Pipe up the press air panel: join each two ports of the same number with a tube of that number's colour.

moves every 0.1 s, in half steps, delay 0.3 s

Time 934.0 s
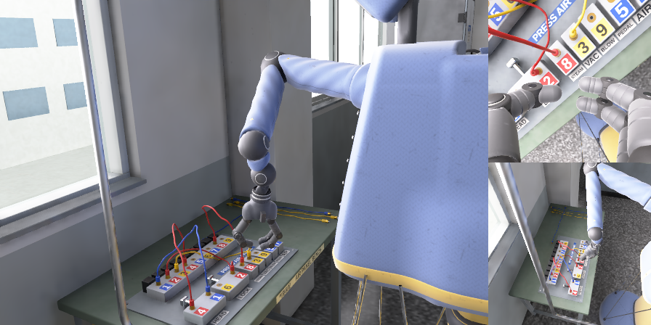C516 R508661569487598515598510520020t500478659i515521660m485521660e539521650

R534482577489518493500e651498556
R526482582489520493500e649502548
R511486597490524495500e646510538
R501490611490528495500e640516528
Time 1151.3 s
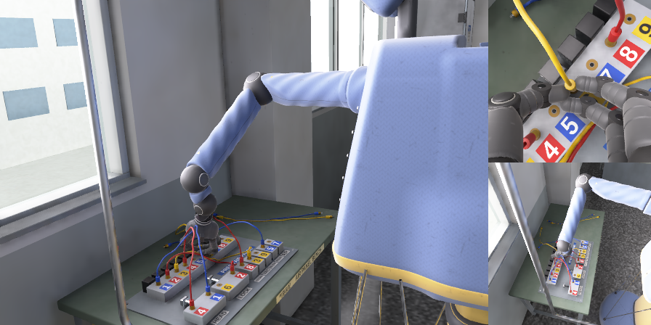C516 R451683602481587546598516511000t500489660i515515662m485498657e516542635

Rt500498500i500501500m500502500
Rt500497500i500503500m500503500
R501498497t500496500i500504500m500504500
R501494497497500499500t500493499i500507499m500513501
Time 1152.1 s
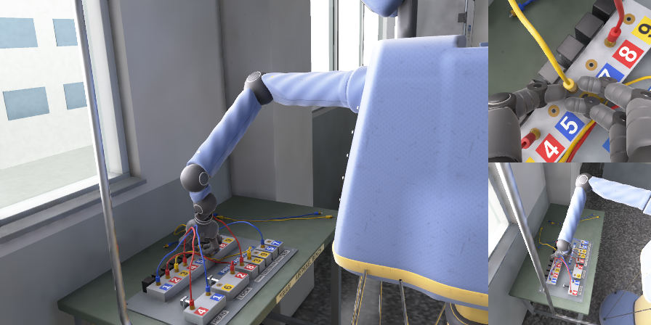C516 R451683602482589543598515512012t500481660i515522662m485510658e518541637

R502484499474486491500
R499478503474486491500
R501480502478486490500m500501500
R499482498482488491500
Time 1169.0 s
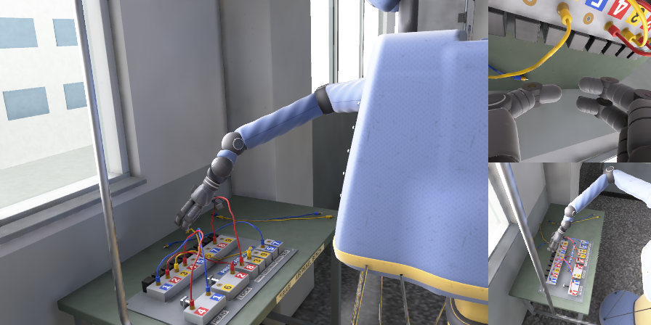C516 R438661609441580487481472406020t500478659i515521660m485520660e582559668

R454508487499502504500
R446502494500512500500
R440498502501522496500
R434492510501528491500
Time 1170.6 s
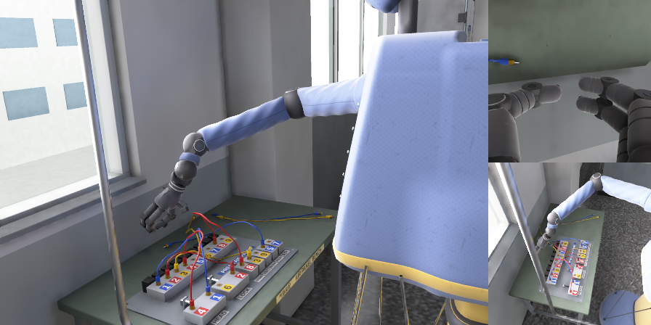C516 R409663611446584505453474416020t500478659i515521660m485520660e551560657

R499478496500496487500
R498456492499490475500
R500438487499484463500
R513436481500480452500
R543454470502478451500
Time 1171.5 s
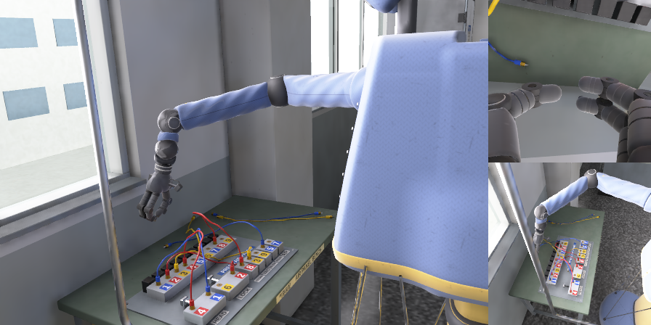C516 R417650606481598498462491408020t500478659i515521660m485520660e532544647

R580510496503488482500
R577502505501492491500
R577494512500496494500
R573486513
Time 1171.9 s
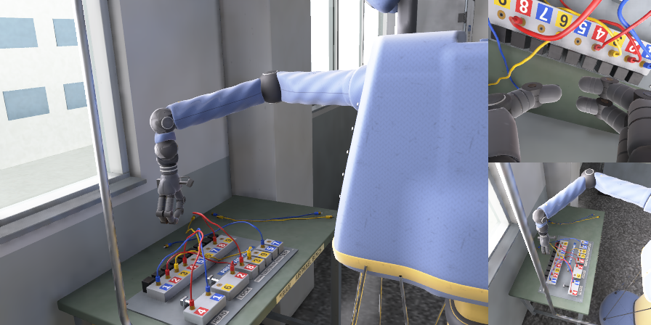C516 R436652602504600501474502403020t500478659i515521660m485520660e530542646

R569484512
R567486513
R565486513
R561488515
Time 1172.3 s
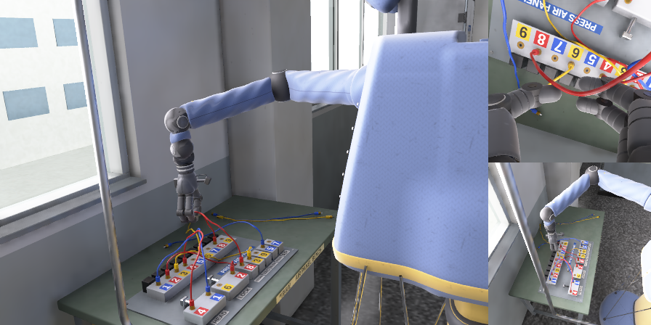C516 R452651605506600501477503403020t500478659i515521660m485520660e542542654

R557490514
R554492513
R550488512
R537470512500502500500
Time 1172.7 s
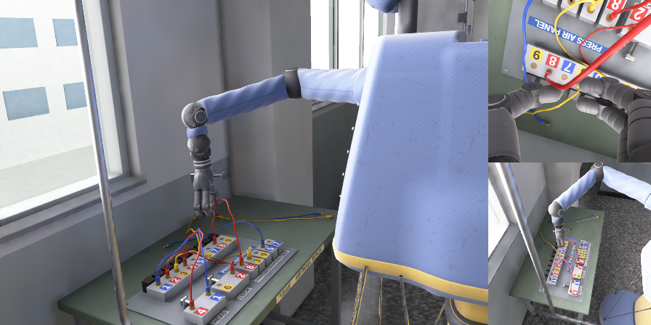C516 R466649609507600501477503403020t500478659i515521660m485520660e554541660

R522448510499506503500
R502426508498508507500e515344495
R489414504498510507500e501282475
R485412505498510507500e507326477
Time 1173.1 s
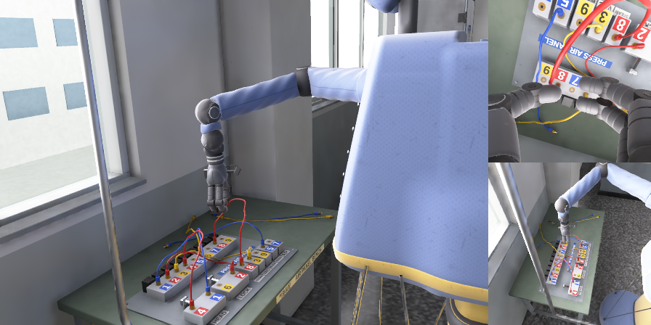C516 R476644612506600501476503403020t500478659i515521660m485520660e564538664

R492414507498510507500
R495434506
hold
hold
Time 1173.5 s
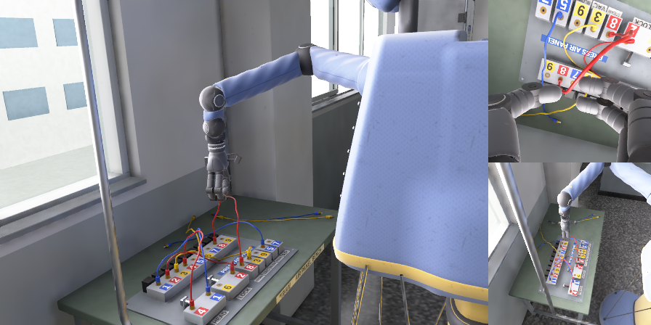C516 R474631613502600500471501404020t500478659i515521660m485520660e565509661

R497500499
hold
hold
R502494493
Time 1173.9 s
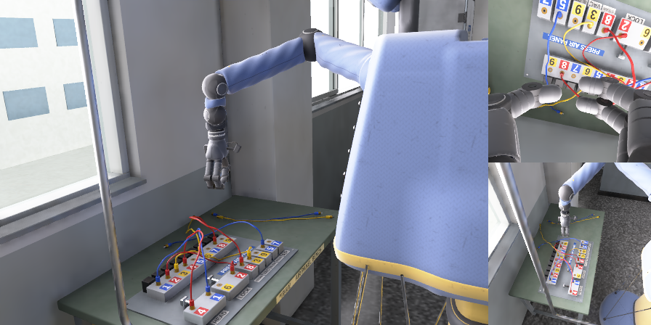C516 R474626614500600500469500405020t500478659i515521660m485520660e566507661

hold
R501496496
hold
hold
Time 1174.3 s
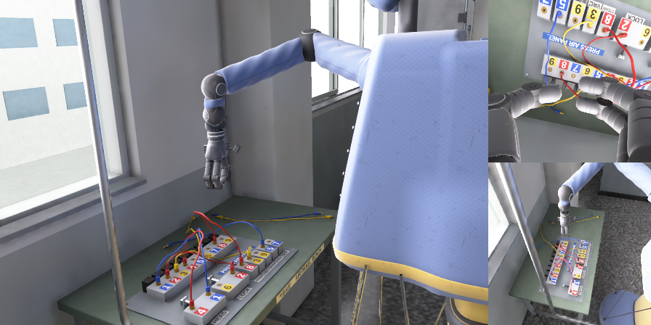C516 R474626614500600500469500405020t500478659i515521660m485520660e566507661

hold
hold
hold
hold
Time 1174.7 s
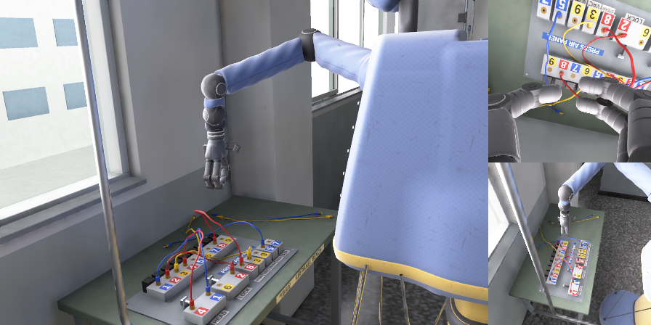C516 R473626614500600500469500405020t500478659i515521660m485520660e566507661

R490506514501512502500
R476516531501524504500
R462528552499538504500
R448536569500550508500e493534504
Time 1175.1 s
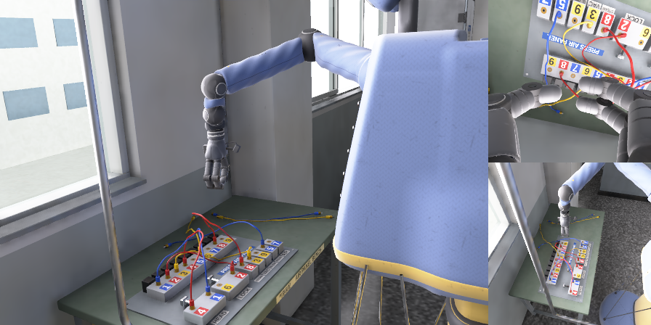C516 R473626614500600500468500405020t500478659i515521660m485520660e566508661

R439544582503560510500e488538502
R435546587505564509500e479544500
R434546590507566510500e472546498
R436546589507566510500e467544494
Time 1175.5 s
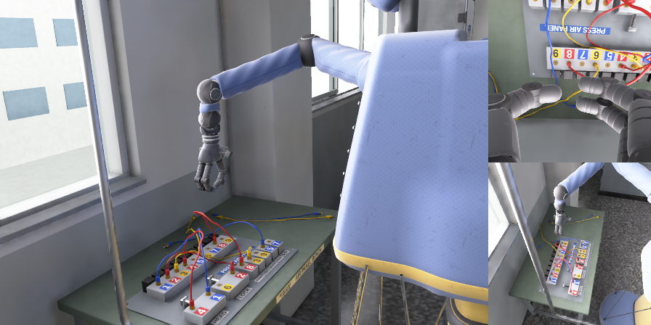C516 R463633627496600500439498421020t500478659i515521660m485520660e564514662

R437548587509564510500e457548488
R437546587511564509500e448548481
R434550585511564509500e437550473
R441556579513560508500e432556469
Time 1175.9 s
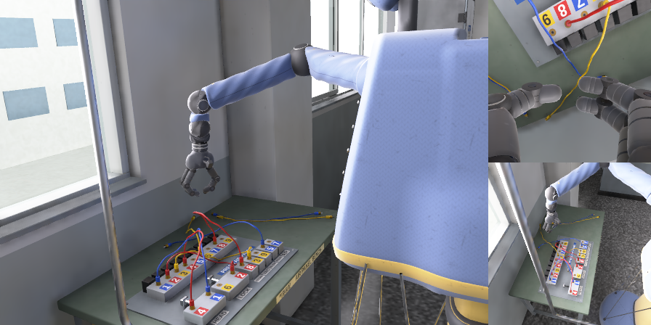C516 R448645648492599506409495460020t500478659i515521660m485520660e556524660

R446558569518554509500
R457572557521546508500
R467576544523534507500
R474582531525526507500e441566458
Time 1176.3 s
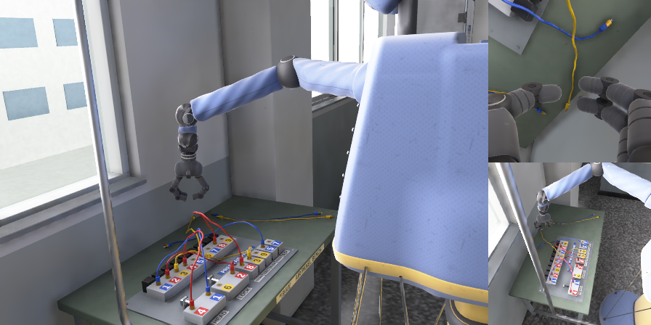C516 R434657667493598518401492506020t500478659i515521660m485520660e541535653

R480582523527520506500e442564455
R484578517526516504500e447566456
R488566510520512504500e457562461
R492538507513508502500
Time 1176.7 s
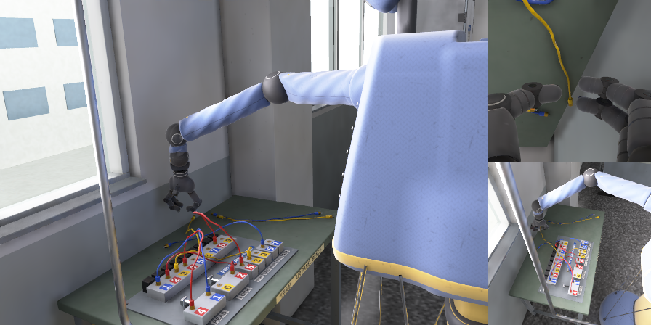C516 R427675677495594534405485529020t500478659i515521660m485520660e529547645

R499516503509502501500
hold
R501496496
hold
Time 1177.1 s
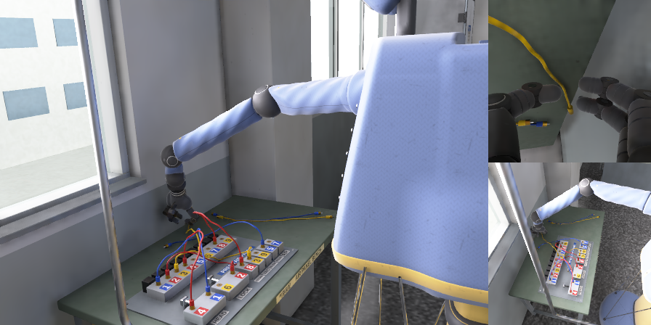C516 R425688680497589546408480534020t500478659i515521660m485520660e523556640

hold
hold
R502496499
R502498499
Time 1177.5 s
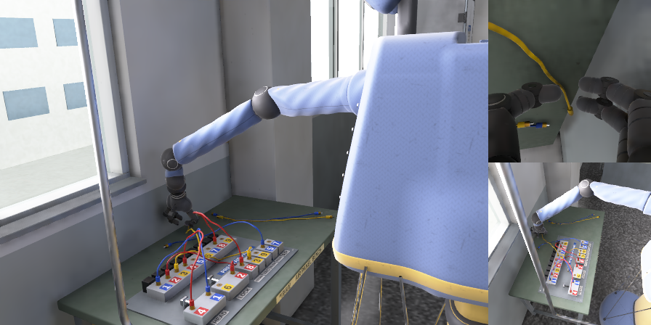C516 R425688680496588547408479534020t500478659i515521660m485520660e523556639

hold
hold
hold
R501510497500502500500
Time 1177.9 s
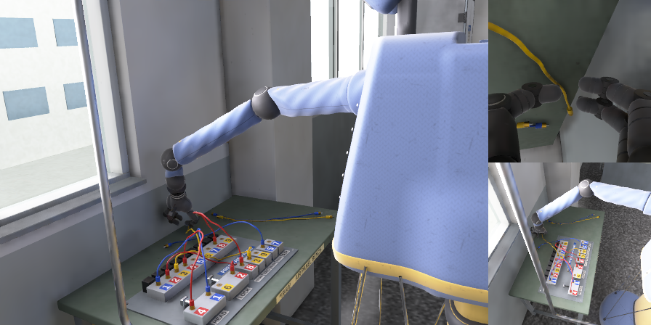C516 R425688680496588547408479533020t500478659i515521660m485520660e523556639

R501524497
R501528497
R502518499
R504508499
R501502497
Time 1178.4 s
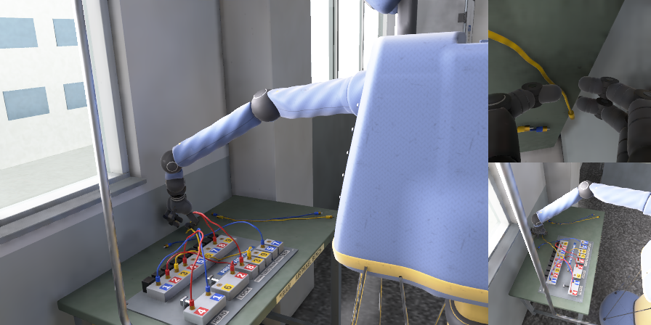C516 R424692680497589546408479534020t500478659i515521660m485520660e522560638

hold
hold
Rt500504501i500495500m500495500
hold
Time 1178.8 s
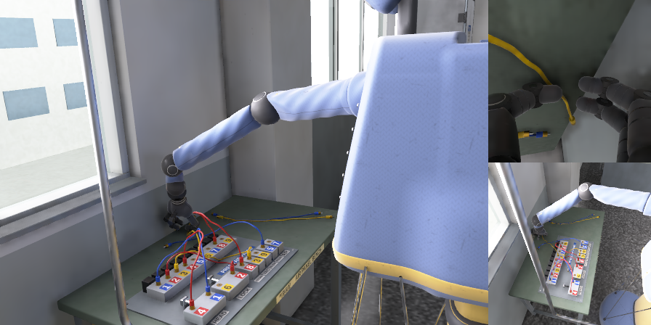C516 R425694680497588546408479534019t500479658i515521660m485520660e521561637

Ri500495500m500495500
Rt500502501i500495500m500495500
Rt500502501i500495500m500495500
Rt500502501i500495500m500495500
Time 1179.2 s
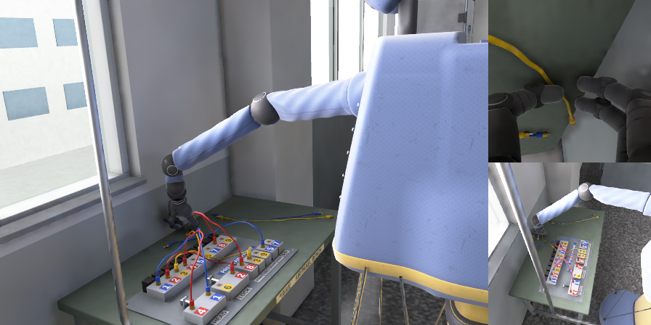C516 R425694680497589546408479534012t500483658i515517660m485516660e521561637

Rt500503501i500495500m500495500
Rt500503501i500495500m500495500
Rt500504501i500495500m500495500
Rt500504500i500495500m500495500
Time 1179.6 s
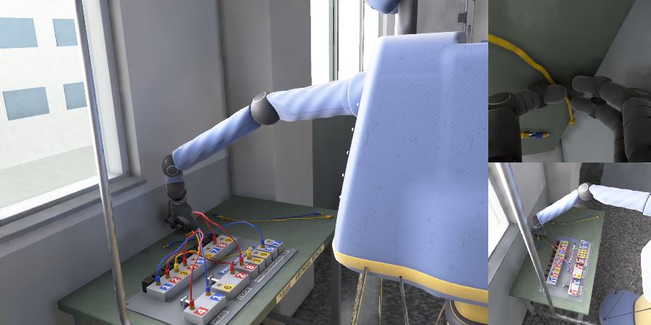C516 R424694680497589546408479534003t500485658i515511660m485511660e521561637

Rt500504500i500495500m500495500
Rt500504500i500496501
Rt500504500i500497501
Rt500505499
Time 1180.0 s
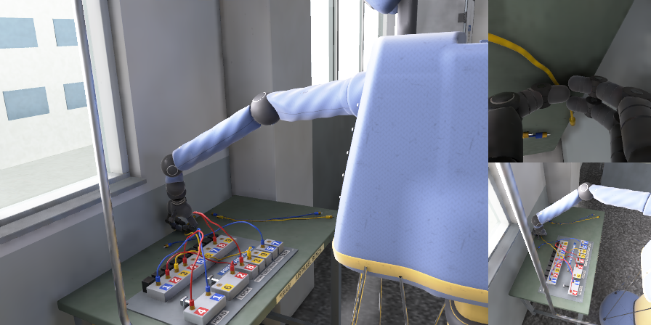C516 R424694680497589546409479534000t500490658i515506659m485505660e521561638

Rt500501499i500499500
Rt500503498i500497499m500496498
Rt500504497i500496498m500494497
Rt500505496
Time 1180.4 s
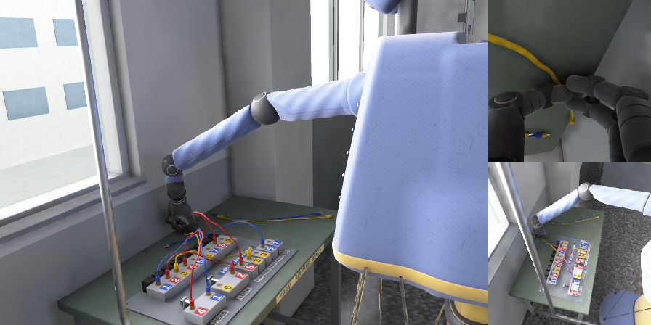C516 R424694680497589546409479534000t500492659i515505660m485504661e522561638

R512500492m500495497
R527500479i500496499
R540500467e522494518
R546500460e525492519
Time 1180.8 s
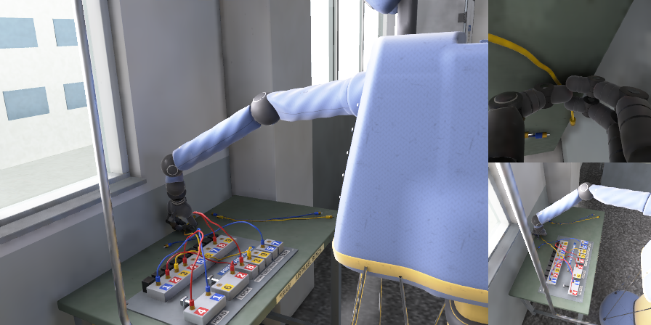C516 R424694680497589546409479534000t500492658i515504659m485503661e522561638

R548500458e525498519
R550500457e524500518
R546500460e522500516
R539502465e516502512
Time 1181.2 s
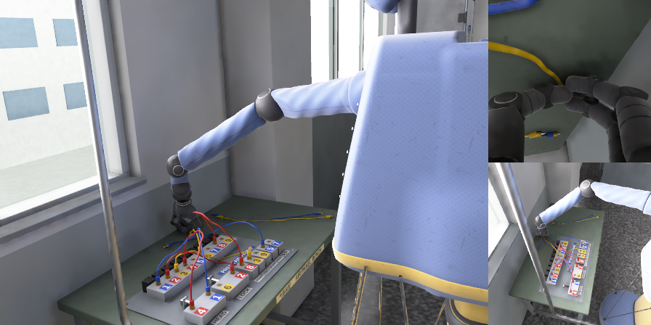C516 R433694674496588547409478534000t500492658i515504659m485503660e529557644

R528500475
R515500489t500504498
hold
hold
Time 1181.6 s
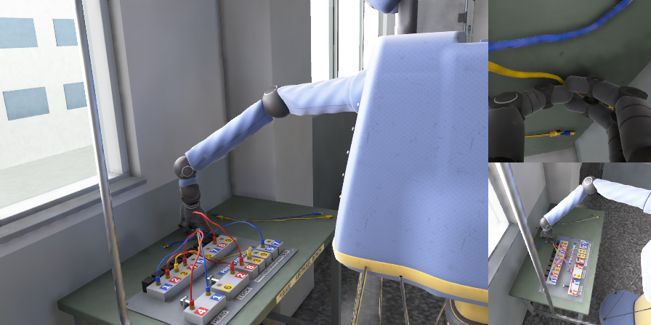C516 R441694666496588547409478534000t500493658i515503659m485503660e534556648

hold
hold
hold
Rt500499499i500503501m500502499
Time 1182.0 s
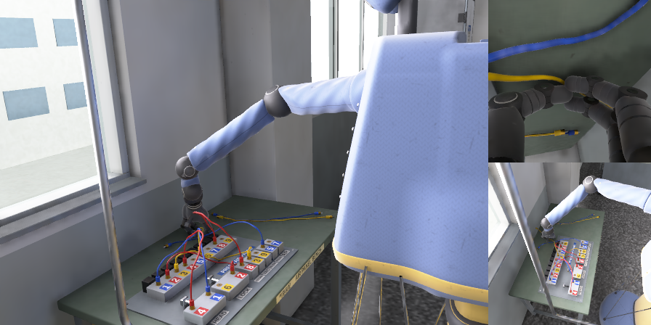C516 R442694666497588547409478534000t500492658i515503659m485503660e534556648

Rt500491500i500512501m500511499
Rt500486501i500517502m500517500
Rt500488501i500517502
Ri500513502
Rt500496501
Rt500497501i500501500
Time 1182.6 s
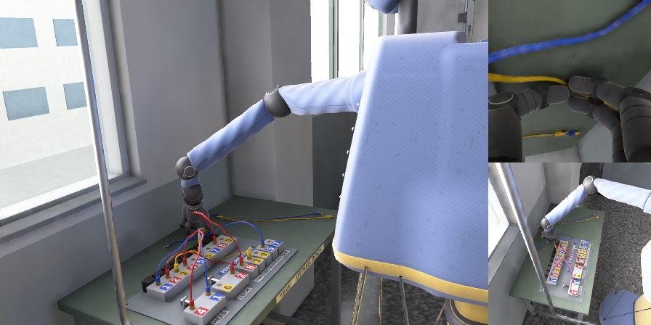C516 R443695666497588547409479534009t500483658i515514659m485515660e534556648

Rt500497501i500498500
Rt500497501
hold
hold
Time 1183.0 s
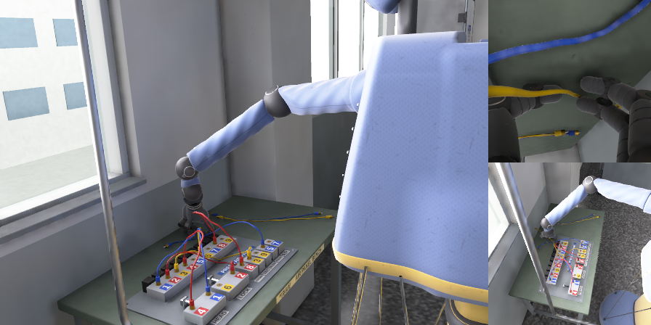C516 R443695666497588547408479534020t500479658i515523660m485520660e534556648

R501494497t500497502
R501480496
R501468497
R501462497t500501500
R501466497t500502499
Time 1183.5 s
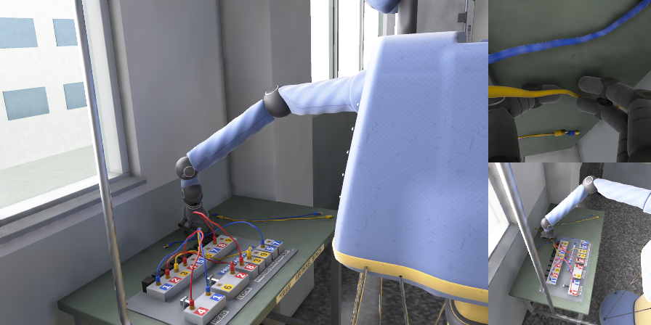C516 R443694665497588547408479534022t500476659i515521660m485520660e534555648

R499480498
R499492498
Rt500501500
hold
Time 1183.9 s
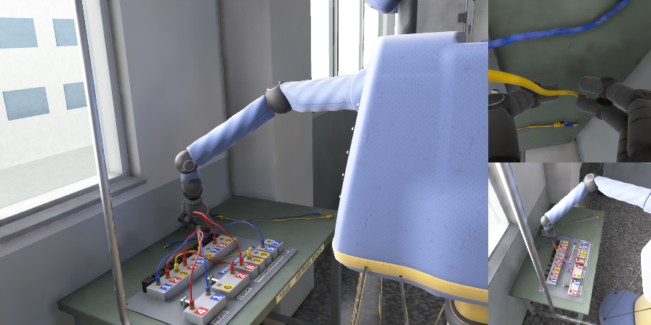C516 R443687665496588547409478534021t500477659i515521660m485520660e535552649

hold
hold
hold
hold
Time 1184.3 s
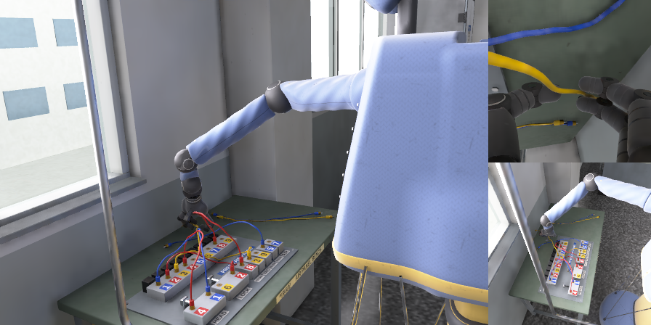C516 R442687665497588547408479534020t500478659i515521660m485520660e535552649

hold
hold
R498496488494496500500
R497494478485492500500
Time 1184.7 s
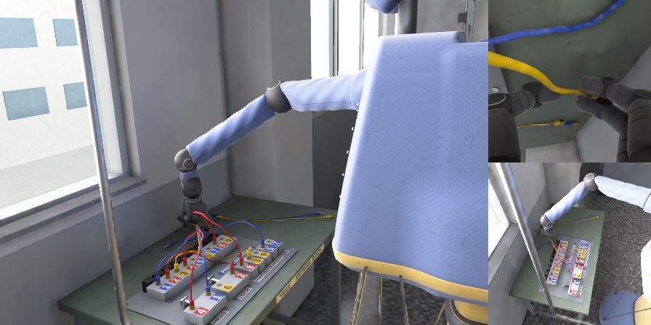C516 R442687665497588547408479534020t500478659i515521660m485520660e535552649

R500494473483494499500e511496507
R501496468480496498500
R503496468480496498500
R507496469480498498500
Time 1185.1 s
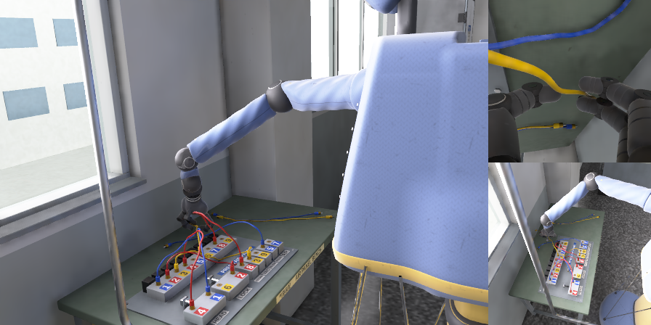C516 R442687663495591540407481532020t500478659i515521660m485520660e538551651

R507496469480500498500
R506498471483502499500
R503498482491500499500
R502496493
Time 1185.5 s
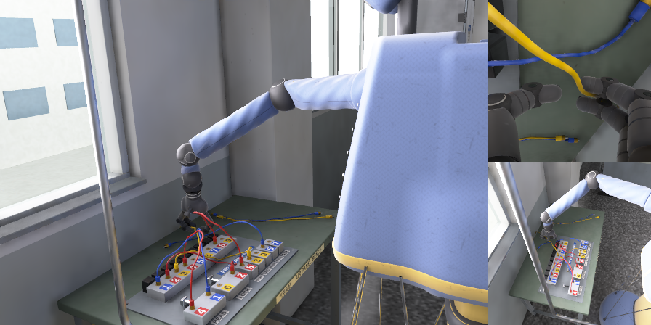C516 R443687655497596527406488533020t500478659i515521660m485520660e540551652

hold
hold
hold
Rt500501500i500499500m500499500
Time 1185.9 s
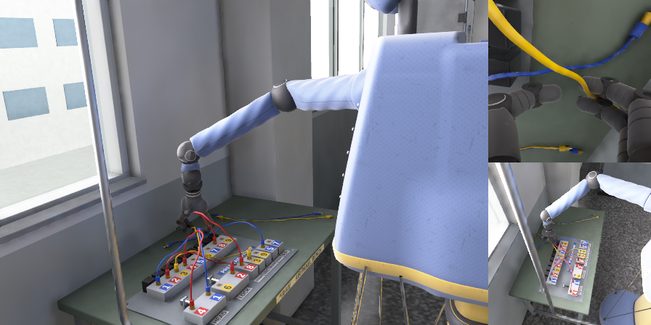C516 R443687653498598521406491533020t500478659i515521660m485520660e541552653

Rt500505500i500495500m500495500
hold
Rt500504500i500495500m500494500
Rt500503500i500494500m500494500
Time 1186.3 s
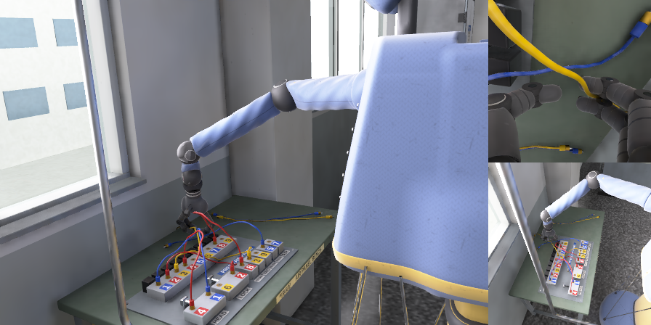C516 R443687653498598521406491533019t500479659i515521660m485520660e541552653

Rt500503500i500494500m500494500
Rt500503500i500494500m500494500
Rt500504500i500494500m500494500
Rt500504500i500494500m500494500
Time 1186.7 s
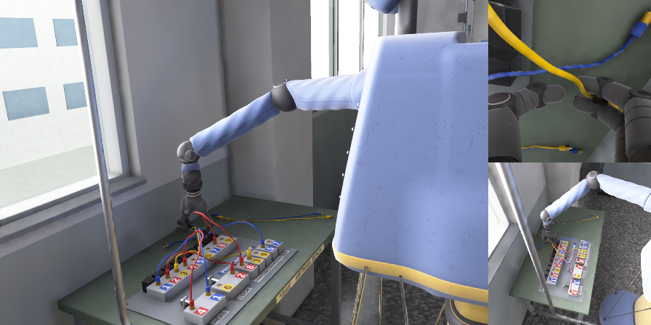C516 R443687653498598521406491533007t500484659i515514661m485513661e541552653

Rt500504499i500494499m500494499
Rt500505499i500495499
Rt500505500
hold
